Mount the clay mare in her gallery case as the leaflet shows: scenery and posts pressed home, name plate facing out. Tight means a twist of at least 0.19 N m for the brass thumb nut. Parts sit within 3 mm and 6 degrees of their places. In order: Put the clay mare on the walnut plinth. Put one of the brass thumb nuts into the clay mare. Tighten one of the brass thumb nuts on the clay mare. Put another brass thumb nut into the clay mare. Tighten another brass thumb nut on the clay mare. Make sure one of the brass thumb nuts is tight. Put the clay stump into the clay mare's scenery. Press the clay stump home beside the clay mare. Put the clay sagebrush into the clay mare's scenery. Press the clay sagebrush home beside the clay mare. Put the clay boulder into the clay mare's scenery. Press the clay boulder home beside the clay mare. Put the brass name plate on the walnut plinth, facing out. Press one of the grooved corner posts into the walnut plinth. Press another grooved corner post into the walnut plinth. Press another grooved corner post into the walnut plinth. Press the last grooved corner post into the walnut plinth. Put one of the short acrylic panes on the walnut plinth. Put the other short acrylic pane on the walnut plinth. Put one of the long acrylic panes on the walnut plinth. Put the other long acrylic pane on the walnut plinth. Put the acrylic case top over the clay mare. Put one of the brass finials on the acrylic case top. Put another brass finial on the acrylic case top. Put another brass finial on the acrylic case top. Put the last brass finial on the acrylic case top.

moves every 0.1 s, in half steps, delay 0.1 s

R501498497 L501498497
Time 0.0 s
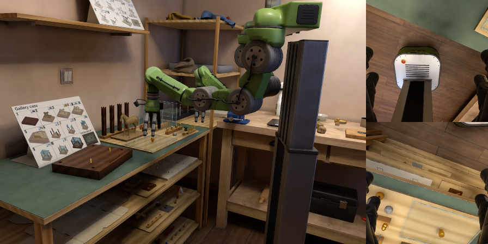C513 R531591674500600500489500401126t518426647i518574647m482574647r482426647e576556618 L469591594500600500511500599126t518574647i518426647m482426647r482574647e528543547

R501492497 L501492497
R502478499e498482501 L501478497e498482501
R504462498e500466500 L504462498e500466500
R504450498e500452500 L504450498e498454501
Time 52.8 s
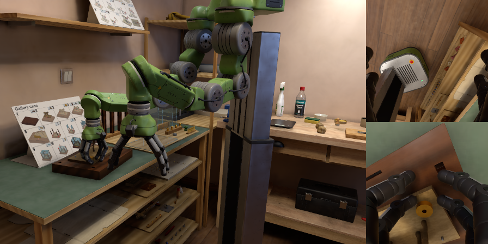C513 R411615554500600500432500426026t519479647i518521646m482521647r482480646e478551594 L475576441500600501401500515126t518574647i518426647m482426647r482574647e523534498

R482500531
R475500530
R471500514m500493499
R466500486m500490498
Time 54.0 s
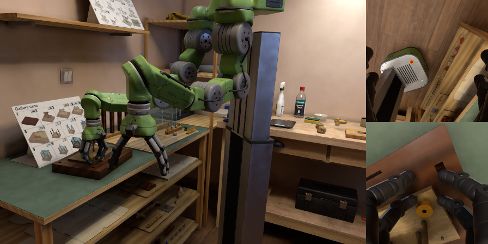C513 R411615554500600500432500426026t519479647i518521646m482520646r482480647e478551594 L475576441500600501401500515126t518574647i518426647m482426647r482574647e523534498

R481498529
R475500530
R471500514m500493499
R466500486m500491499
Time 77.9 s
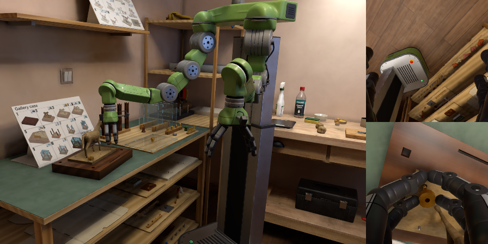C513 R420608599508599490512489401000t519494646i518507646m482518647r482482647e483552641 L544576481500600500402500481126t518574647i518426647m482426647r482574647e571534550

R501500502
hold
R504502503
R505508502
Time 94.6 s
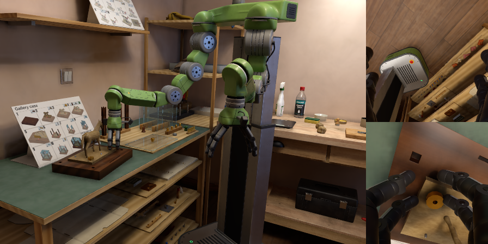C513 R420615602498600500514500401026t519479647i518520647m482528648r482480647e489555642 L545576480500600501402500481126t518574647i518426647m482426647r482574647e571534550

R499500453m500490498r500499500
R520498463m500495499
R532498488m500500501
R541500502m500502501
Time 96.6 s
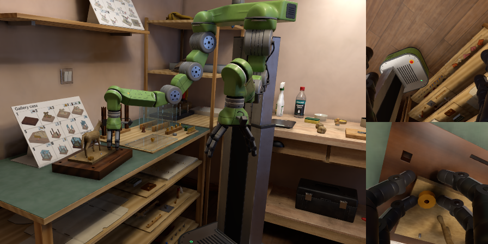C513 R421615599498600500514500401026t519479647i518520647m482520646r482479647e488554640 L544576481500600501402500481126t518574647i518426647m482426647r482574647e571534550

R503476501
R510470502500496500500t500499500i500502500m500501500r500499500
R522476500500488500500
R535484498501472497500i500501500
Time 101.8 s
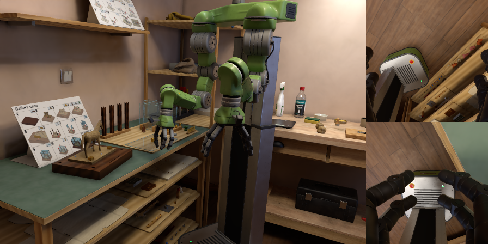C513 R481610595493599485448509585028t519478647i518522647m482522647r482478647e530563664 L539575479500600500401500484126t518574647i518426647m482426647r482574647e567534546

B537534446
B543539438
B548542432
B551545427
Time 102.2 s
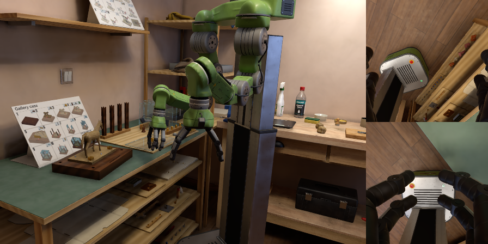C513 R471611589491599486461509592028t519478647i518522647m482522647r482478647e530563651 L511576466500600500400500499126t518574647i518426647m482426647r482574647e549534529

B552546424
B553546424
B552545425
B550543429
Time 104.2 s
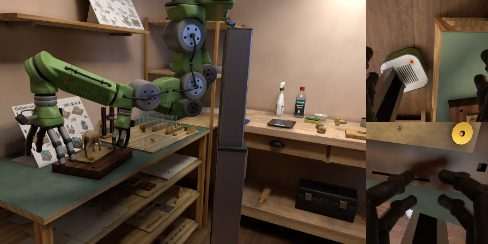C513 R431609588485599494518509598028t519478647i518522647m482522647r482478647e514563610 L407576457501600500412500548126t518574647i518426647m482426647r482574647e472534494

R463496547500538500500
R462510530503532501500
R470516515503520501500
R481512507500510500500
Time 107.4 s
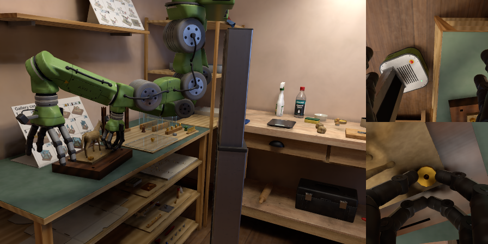C513 R420616596484599503567509574018t519483646i518517646m482506643r482494643e505564608 L407576457501600500412500548126t518574647i518426647m482426647r482574647e472534494

hold
hold
hold
R500498500501514502500
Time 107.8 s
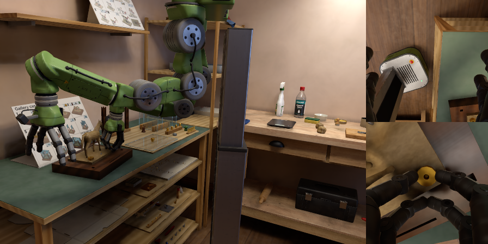C513 R419616595484599505574509567018t519483646i518517646m482506643r482494643e504564608 L407576457501600500412500548126t518574647i518426647m482426647r482574647e472534494

R499498498500530500500
R496498497498536501500
R496498497498536501500
R496498497500536500500
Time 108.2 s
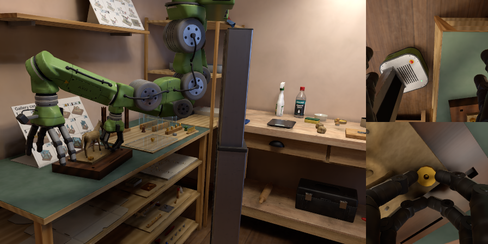C513 R419616595485599507585509551018t518483647i518517646m482506643r482494643e502564607 L407576457501600500412500548126t518574647i518426647m482426647r482574647e472534494

R496498497500534500500
R497498499500522500500
hold
R503498501t500514494i500480491m500491495r500509495
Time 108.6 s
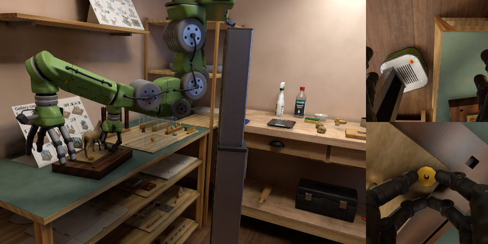C513 R418616595487599510594509534018t518483646i518517646m482506643r482494643e500564607 L407576457501600500412500548126t518574647i518426647m482426647r482574647e472534494

Rt500517492i500476488m500487493r500513493
Rt500514494i500480491m500489494r500511494
Rt500505499i500493498m500496499r500504499
Rt500499500i500501500m500501500r500499500
Rt500499500i500502500m500502500r500498500
Rt500498500i500502500m500502500r500498500
Rt500498499i500502500m500503500r500497500
Rt500497499i500503500
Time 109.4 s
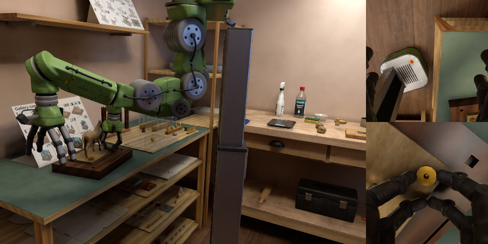C513 R418615594487599510594509534024t518480646i518520646m482509643r482491643e500564607 L407576457501600500412500548126t518574647i518426647m482426647r482574647e472534494

Rt500498500i500502500m500505501r500495501
R504500503501496502500t501500500i500501500m500508502r500492502
R506498504501470502500t500501500m500509503r500491503
R510496506500444500500t500501500m500507502
R512496510500430500500
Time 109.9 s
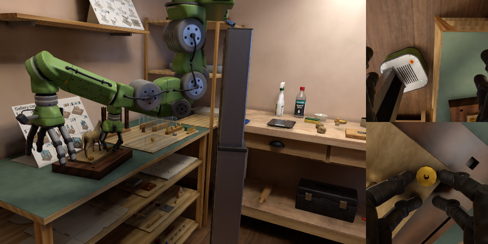C513 R418615595485599509588509546027t518479646i518521646m482517645r482483645e503564608 L407576457501600500412500548126t518574647i518426647m482426647r482574647e472534494

R513500512500428500500m500503501r500497501
R510502511500428500500
R508502512500434500500t500502500i500498500m500499501r500501501
R506502508500456500500t500508500i500492500m500493500r500508500
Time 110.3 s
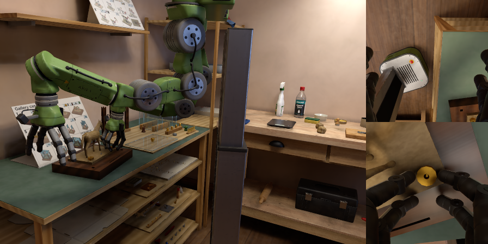C513 R420615596483599501559509580026t518479646i518521646m482520646r482480646e506564609 L407576457501600500412500548126t518574647i518426647m482426647r482574647e472534494

Rt500502499i500497499m500497499r500503499
Rt500510496i500485494m500485494r500515494
Rt500519491i500472486m500474486r500526486
Rt500526486i500464479m500467480r500533480
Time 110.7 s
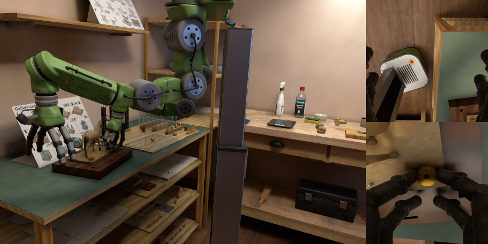C513 R421616597484599498542509590019t518482646i518517646m482510644r482490644e507564609 L407576457501600500412500548126t518574647i518426647m482426647r482574647e472534494

R503498501500502500500t500525487i500465480m500476485r500524485
R502498499500514500500t500527486i500464479m500475485r500524485
R500496496500528500500i500464480m500476486
R500496496500536500500
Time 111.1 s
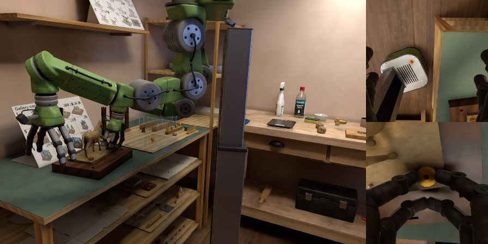C513 R420616597484599499548509587017t518484645i518516645m482505641r482495641e506564609 L407576457501600500412500548126t518574647i518426647m482426647r482574647e472534494

R498498496499536503500t500526487
R498498496499536503500
R498496496500534500500
R501498497500522500500
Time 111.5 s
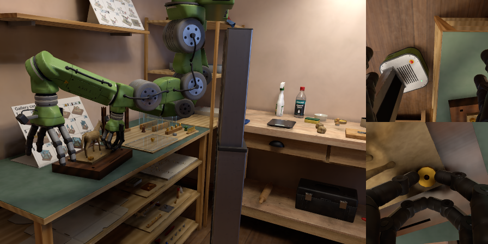C513 R420616596483599503569509572017t518484645i518516645m482505641r482495641e505564608 L407576457501600500412500548126t518574647i518426647m482426647r482574647e472534494

hold
hold
hold
R502496499500516500500
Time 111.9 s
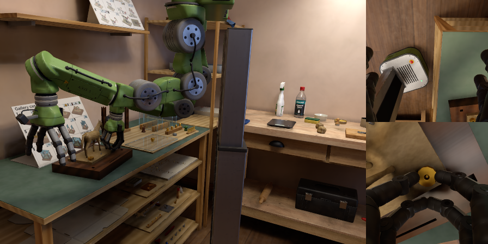C513 R419616595484599505573509567017t517484645i518517645m482505641r482495641e505564608 L407576457501600500412500548126t518574647i518426647m482426647r482574647e472534494

R499496498500530500500
R498498496500536500500
R496498497500538500500
R496498497498538501500
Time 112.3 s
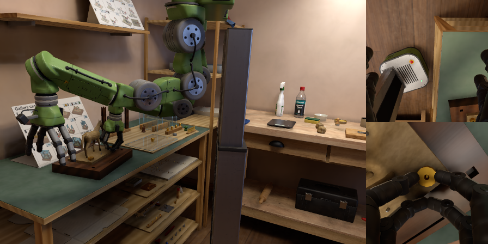C513 R419616595485599508585509552017t517484646i518516645m482505641r482495641e503564608 L407576457501600500412500548126t518574647i518426647m482426647r482574647e472534494

R497498499498534501500
R499498498500522500500
hold
hold
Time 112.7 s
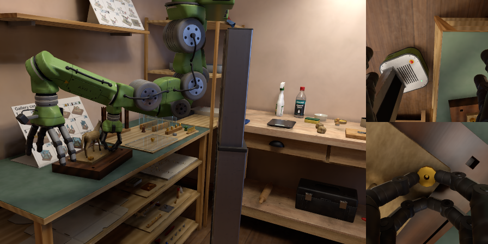C513 R418616595487599510594509534017t517484645i518516645m482505641r482495641e500564607 L407576457501600500412500548126t518574647i518426647m482426647r482574647e472534494

hold
Rt501514495i499480492m500487494r500513494
Rt500501500i500499500m500499500r500501500
R503498501t500499500i500501500m500501500r500499500
Rt500499500i500501500m500501500
Rt500498499i500501499m500501499r500499499
Rm500501499
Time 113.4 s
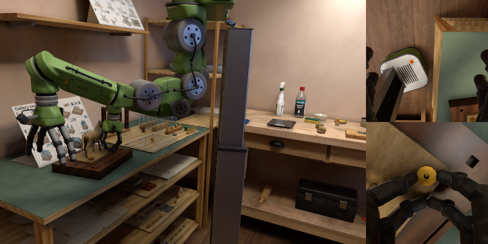C513 R418616594487599510594509534023t517481646i518519646m482507642r482492642e500564607 L407576457501600500412500548126t518574647i518426647m482426647r482574647e472534494

Ri500501500r500499500
hold
R504498503500486500500t500501500
R509496504500458500500t501500500m500507502r500493502
R513496507500436500500t501499501m500510504r500491503
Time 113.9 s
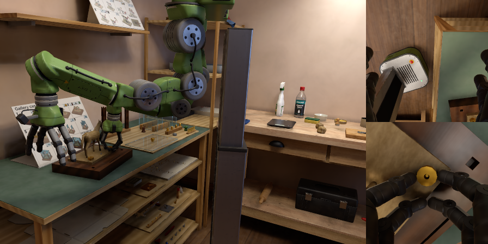C513 R418615595487599509591508541024t517481645i518520646m482508641r482492642e501564607 L407576457501600500412500548126t518574647i518426647m482426647r482574647e472534494

R513498509498428501500m500510504r500490503
R511500513499426503500t501499501i500501501m500507503r500493503
R509502513501428502500m500504502r500495502
R507502510500444500500m500503501
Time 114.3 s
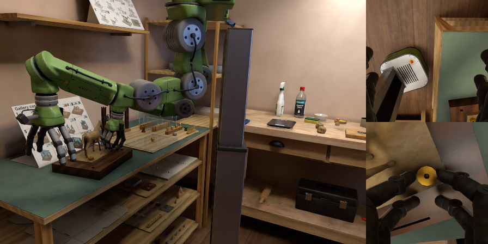C513 R420615596483599500553509584026t518479646i518521647m482519646r482481646e506564609 L407576457500600500412500548126t518574647i518426647m482426647r482574647e472534494

R504500504500472500500
R503500501500492500500
hold
hold
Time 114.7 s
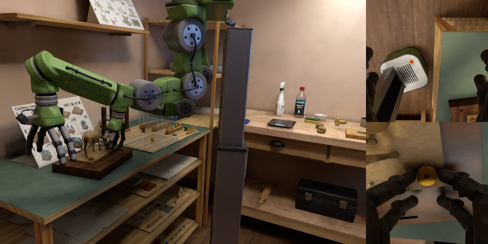C513 R421615597483599498542509590026t518479646i518521647m482521646r482480646e507564609 L407576457501600500412500548126t518574647i518426647m482426647r482574647e472534494

hold
Rt500502500i500497500m500497500r500502500
R501500502t500508500i500491500m500492500r500508500
Rt500503499i500495499m500496499r500504499
Rt500511496i500483493m500484494r500516494
Rt500520489i500469483m500473485r500527485
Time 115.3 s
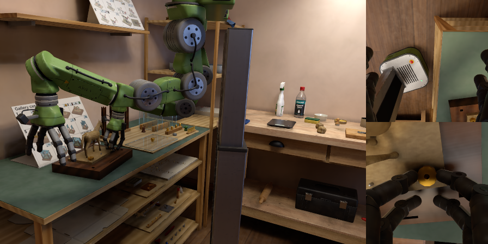C513 R420615597483599498542509590021t518482647i518518647m482515646r482485646e507564609 L407576457500600500412500548126t518574647i518426647m482426647r482574647e472534494

Rt500527486i500462477m500467480r500532480
R503498501500504500500i500464478m500476485r500523485
R502498499500516500500t500527486i500462478m500476485r500524485
R501498497500528500500r500524486
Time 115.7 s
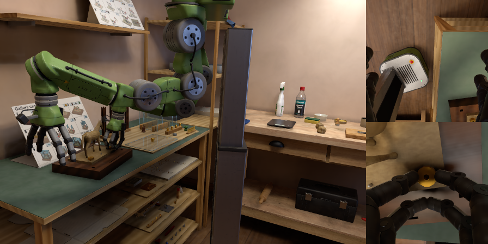C513 R420616597484599499546509588017t518484646i518516646m482505641r482495641e506564609 L407576457501600500412500548126t518574647i518426647m482426647r482574647e472534494

R500498496500534500500
R498498496500536500500
R498498496498538501500
R498498496498536501500
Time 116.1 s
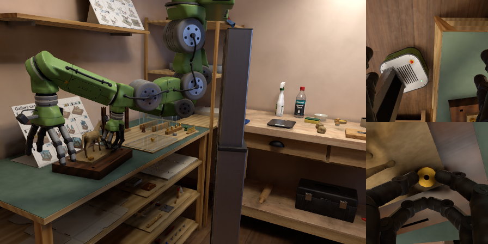C513 R420616596484599503564508576017t517483646i518517646m482505641r482495641e505564609 L407576457501600500412500548126t518574647i518426647m482426647r482574647e472534494

R501498497500524500500
hold
hold
R502498499498516501500
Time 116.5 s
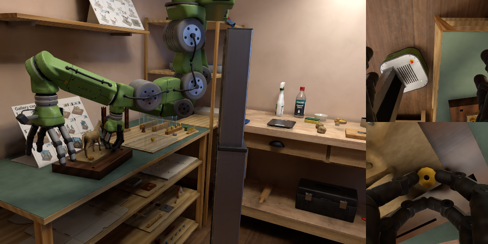C513 R419616596484599505574508567017t516484646i518517646m482505641r482495641e504564608 L407576457501600500412500548126t518574647i518426647m482426647r482574647e472534494

R499498498498530501500
R498498496500538500500t502527486i499462478
R498498496500538500500i499462478
R496498497500538500500i498462478
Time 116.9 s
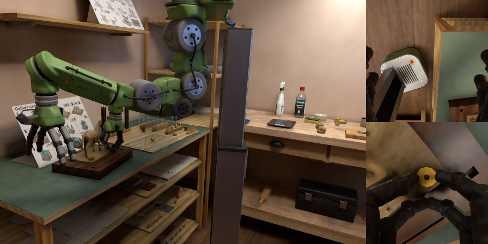C513 R419616595486599507585509552018t516484646i518517646m482505641r482495641e503564608 L407576457501600500412500548126t518574647i518426647m482426647r482574647e472534494

R493498504500536500500t502527486i498463478
R495498507500524500500i498464479
Ri498464479
Ri498464479
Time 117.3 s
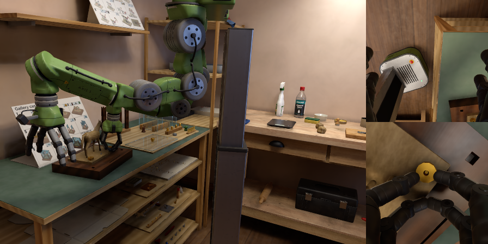C513 R418616593488599510594508534015t517484646i518515646m482505641r482495641e500564607 L407576457501600500412500548126t518574647i518426647m482426647r482574647e472534494

Ri498464479
R502500504500500500500i498464479
Ri498464479
Ri497464479
Ri497464479
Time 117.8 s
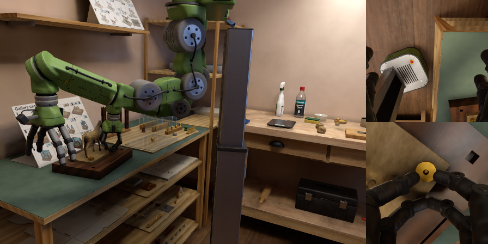C513 R419616593488599509594508534015t517484645i518515645m482505641r482495641e500564607 L407576457501600500412500548126t518574647i518426647m482426647r482574647e472534494

R503500501500500500500i497464479
Ri497464479
hold
R500498504m500477485r500523485
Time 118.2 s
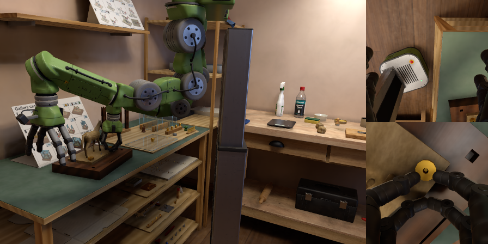C513 R419616593489599509594507534014t518485645i518514645m482505641r482495641e500564607 L407576457501600500412500548126t518574647i518426647m482426647r482574647e472534494

R501500502m500478485r500522485
hold
Rm500479485r500521485
R502498504t501525487r500520486
Rt501524487i500469481
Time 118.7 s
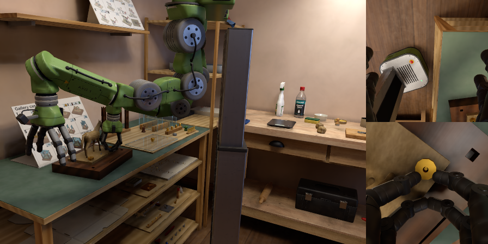C513 R419616592489599509594507534001t518490643i518508643m482505641r482495641e500564606 L407576457500600500412500548126t518574647i518426647m482426647r482574647e472534494

Rt500514492i500475483r500520485
Rt500512493m500480486r500520486
Rt500511493i500476484
Rt500510493i500477484m500481487r500519487
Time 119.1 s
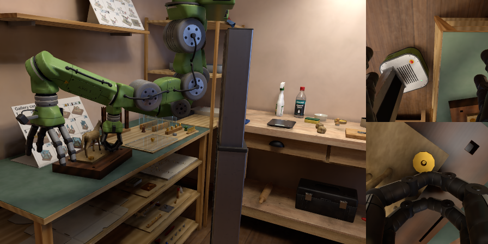C513 R419616592489599509594507534000t518498640i518504642m482505640r482495640e500564606 L407576457500600500412500548126t518574647i518426647m482426647r482574647e472534494

Rt500504496i500484489m500488492r500512492
Rt500491502i500502499m500506501r500494501
Rt500479506i500518505m500521507r500479507
Rt500476507i500523506m500524507r500476507
Rt501479506i500523505m500518505r500483505
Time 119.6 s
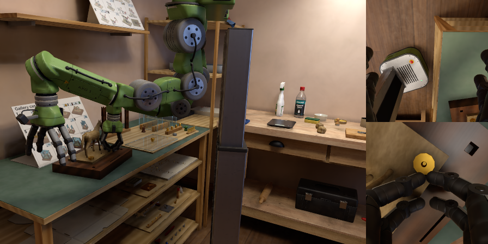C513 R419616593489599509594508534019t518482644i518517646m482520645r482480645e500564607 L407576457501600500412500548126t518574647i518426647m482426647r482574647e472534494

Rt501487503i500509502r500491502
R500486504501500502500t500502499i500492497m500492498r500505499
R502470508504500503500t500516494i500475490m500477492r500519493
R511466499503498501500t500527489i500463482m500464484r500534485
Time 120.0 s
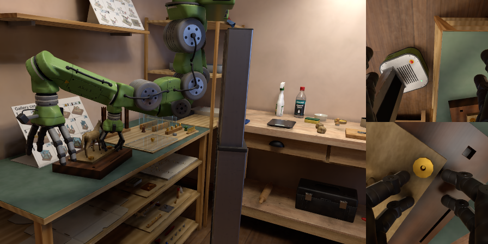C513 R419614594488599509594508533031t518475646i518522646m482524645r482477645e500564607 L407576457501600500412500548126t518574647i518426647m482426647r482574647e472534494

R521470485502492499500t500523490i500469483m500468484r500531484
R529476459501482497500t500489505i500518507m500516507r500485507
R528480435500472496500
R507484411501462493500
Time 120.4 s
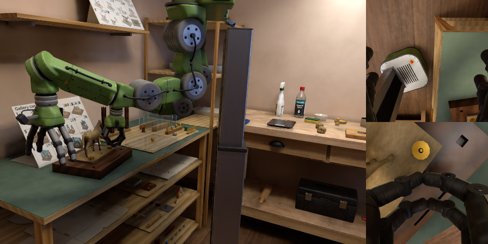C513 R424608586488599509590507544015t518482644i518513644m482515644r482485644e502562606 L407576457501600500412500548126t518574647i518426647m482426647r482574647e472534494

R483492399503454492500t500495502m500508502
R462498396503452492500i500503501r500498501
R452506403502454495500
R452510421501464497500t500501500m500499500r500501500
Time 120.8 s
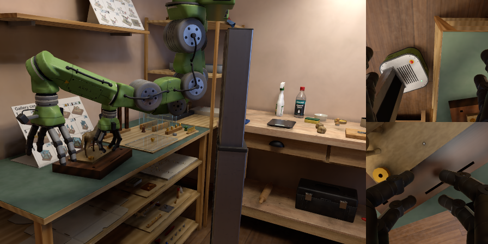C513 R418608565491599509571501570029t518477646i518523646m482523646r482477647e490559597 L407576457501600500412500548126t518574647i518426647m482426647r482574647e472534494

R456510444499474498500i500499500
R467510470497484499500
R477510489498492501500
R487508500
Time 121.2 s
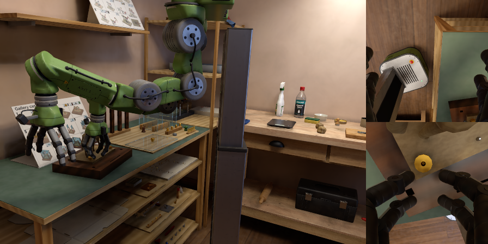C513 R410610556491599508561499579028t518478646i518522647m482522646r482478647e482556591 L407576457500600500412500548126t518574647i518426647m482426647r482574647e472534494

hold
hold
hold
R499508507498498501500
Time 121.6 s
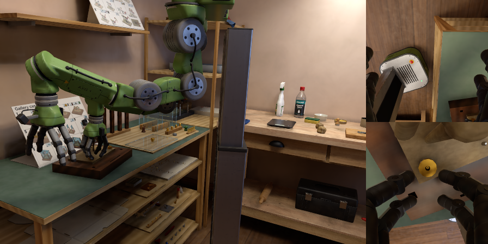C513 R409611556491599508561500579028t518478646i518522647m482522646r482478647e481556591 L407576457501600500412500548126t518574647i518426647m482426647r482574647e472534494

R496518511498496501500
R498524510
R500520504
R502512504
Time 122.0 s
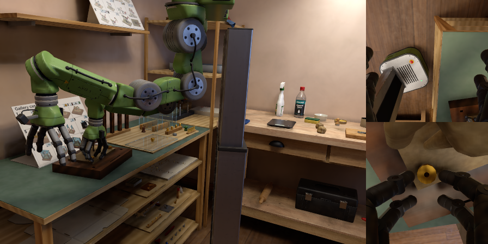C513 R409615558490599507560500580028t518478646i518522647m482522646r482478647e482557592 L407576457501600500412500548126t518574647i518426647m482426647r482574647e472534494

hold
hold
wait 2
R500500500501498502500t500502500i500497500m500498500r500503500
Rt500508500i500492500m500493500r500508500
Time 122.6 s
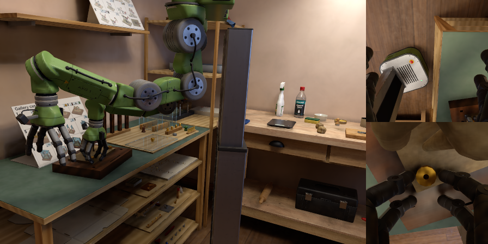C513 R409616558490599507559500580028t518478646i518522647m482522646r482478647e482558592 L407576457501600500412500548126t518574647i518426647m482426647r482574647e472534494

Rt500507500i500494500m500494500r500506500
Rt500506498i500490497m500491497r500510497
Rt500514493i500475488m500479490r500521489
Rt500524486i500463478m500468481r500532480
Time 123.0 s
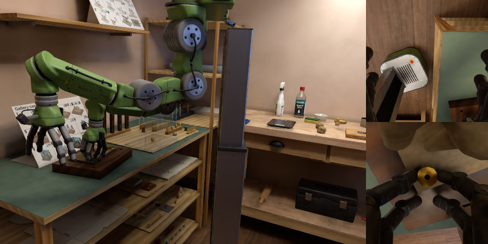C513 R408616558489599507559500581020t518483647i518519647m482513645r482487645e482558592 L407576457501600500412500548126t518574647i518426647m482426647r482574647e472534494

R503498501500504500500t500525487i500463479r500527483
R500496500500514500500t500527486i500462478m500476486r500524486
R499496498500526500500
R498496496500534500500t500526487
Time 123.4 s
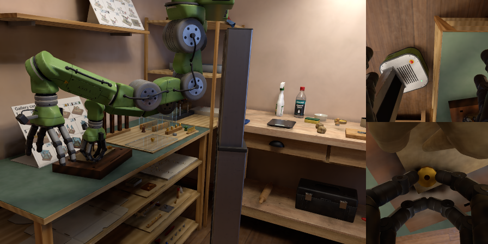C513 R408616557491599508567500575017t518484645i518517646m482505641r482495641e481557591 L407576457501600500412500548126t518574647i518426647m482426647r482574647e472534494

R498496496500538500500
R499496498500538500500
R497498499500534500500
R500498500500522500500
